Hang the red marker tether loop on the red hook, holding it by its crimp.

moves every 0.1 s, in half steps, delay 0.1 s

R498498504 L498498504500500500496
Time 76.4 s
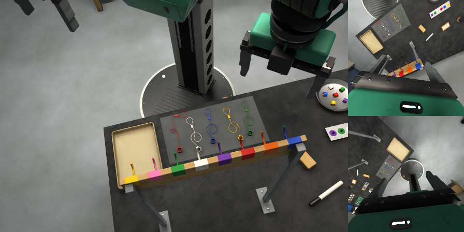C562 R424604364500600499412500548110e373565441 L531619327501600500588500453110e592587394

L502510514500502500500
L507528532500504500493
L513552546500506500500e537538521
L520572555500510500492e543546529
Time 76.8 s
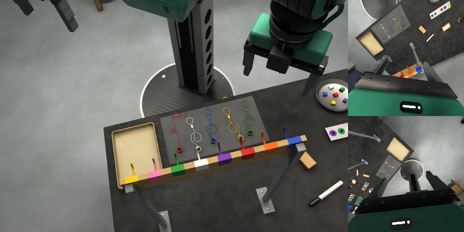C562 R424604364500600499412500548110e373565441 L533626332501600500587500450099e597593396

L516582556500514500500e543546535
L514588552500516500493e535546531
L509590546500516500500e533554523
L505594542500518500493e531556517
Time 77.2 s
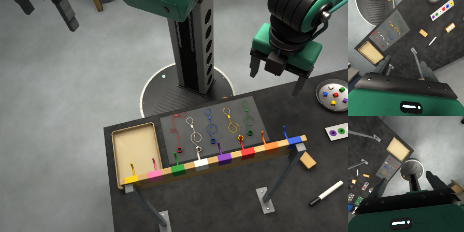C562 R424604364500600499412500548110e373565441 L536645343500600500580500441084e606604403

L501596536500520500500e520540513
L497596534500520500493
L491596534500520498500
L485594533500520498492
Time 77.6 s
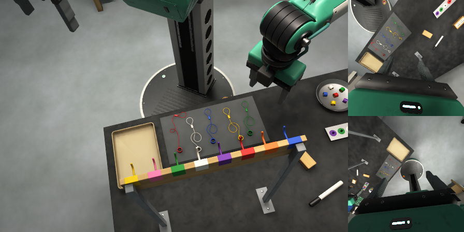C562 R424604364500600499412500548110e373565441 L536667350500600500571499429070e609610406

L475594529500520500500
L469592529500522500493
L461590529500524500500
L455586529500524500493
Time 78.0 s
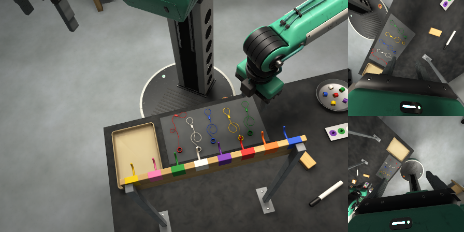C562 R424604364500600499412500548110e373565441 L529688356501600500558500418055e609616400

L447582532500524502500
L439576534500522502493
L433570534500524500500
L427566534500526500492
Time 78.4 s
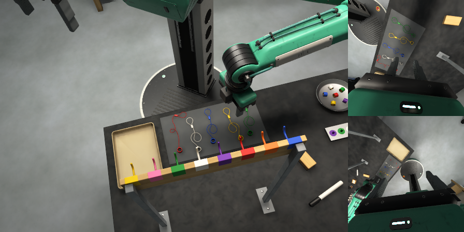C562 R424604364500600499412500548110e373565441 L517706362500600500542500409041e605638385

L423562535498526500500
L421558539498526500493
L417552541500526500500e420642453
L415548539500526500500
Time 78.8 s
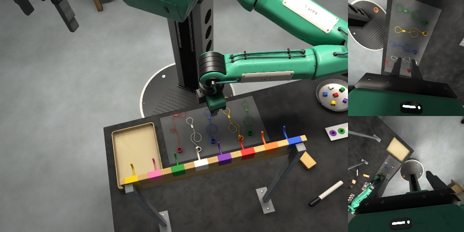C562 R424604364500600499412500548110e373565441 L500719370500600500523500403026e592672373

L415550539500526500500
L417550541500528500500
L419552539498528500500
L423558539498528500500
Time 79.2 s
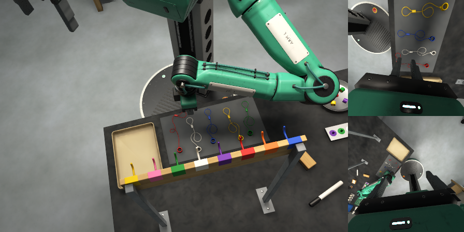C562 R424604364500600499412500548110e373565441 L481731378500600500503500400026e571695368

L435560532500526500500
L455560523500522500500
L473554517500518502500
L488542510500514502500
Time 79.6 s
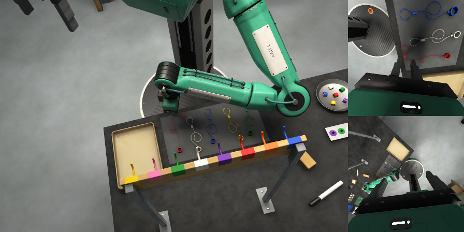C562 R424604364500600499412500548110e373565441 L471744383500600500485500401026e561705369

L496524504500508500500
L498508502
hold
hold
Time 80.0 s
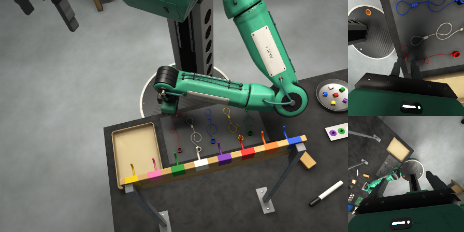C562 R424604364500600499412500548110e373565441 L470748383500600500482500402026e560705369

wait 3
L500498504
hold
L498498504
hold
hold
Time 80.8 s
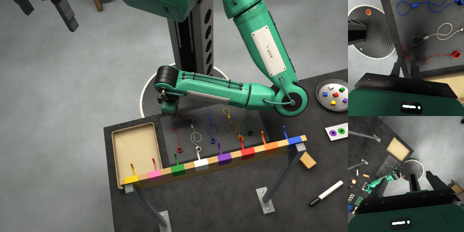C562 R424604364500600499412500548110e373565441 L470747383500600500482500402026e560705369

L500498502500500500495
L500502500
L502506498498502500500
L502508498
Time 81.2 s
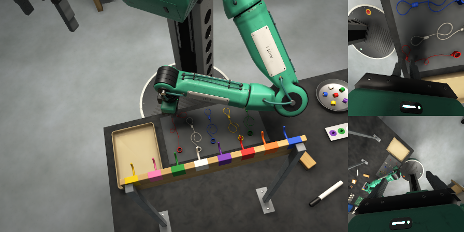C562 R424604364500600499412500548110e373565441 L470748383500600500481500402021e561705369

L500508498
L500508498500502500500
L500506498
L500506500
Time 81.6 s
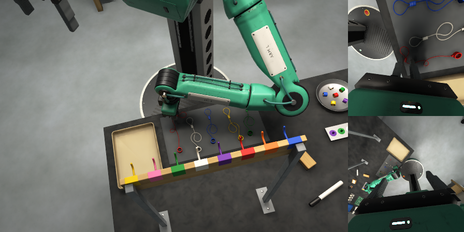C562 R424604364500600499412500548110e373565441 L470750382500600500480500402021e561705370

L500506502
L500506502
L500506502
L500498502
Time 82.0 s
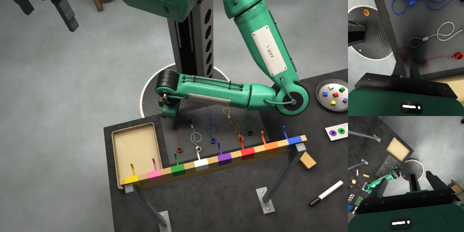C562 R424604364500600499412500548110e373565441 L471751382500600500480500402021e562705370

hold
hold
hold
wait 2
L500498502500500500479
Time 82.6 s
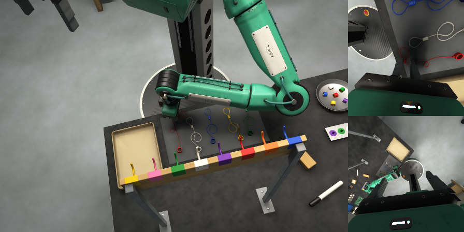C562 R424604364500600499412500548110e373565441 L471751382500600500480500402021e562705370

hold
hold
hold
hold
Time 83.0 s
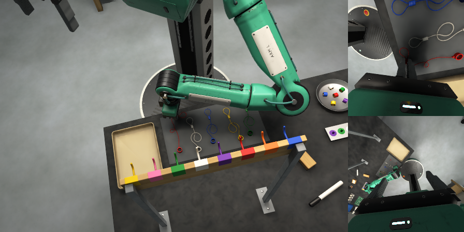C562 R424604364500600499412500548110e373565441 L471751382500600500480500402006e562705370

hold
L500478494500504498500
L499454484498510496500
L501432472498514492500
L503416462496518486500e468444435
